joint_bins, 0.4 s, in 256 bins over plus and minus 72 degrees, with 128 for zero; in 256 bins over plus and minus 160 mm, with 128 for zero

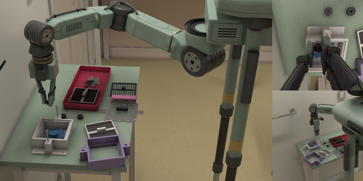R joints 40 96 -80 98 97 -99 -32, 738 81 857, 1 0 -100, -100 -1 -1, 12. Torso joints 581. Base. Camera 328 1284 1690, 8 -84 -54, -100 -9 0

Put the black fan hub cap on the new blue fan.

120 123 121 135 122 134 141 0 127 128 128 128
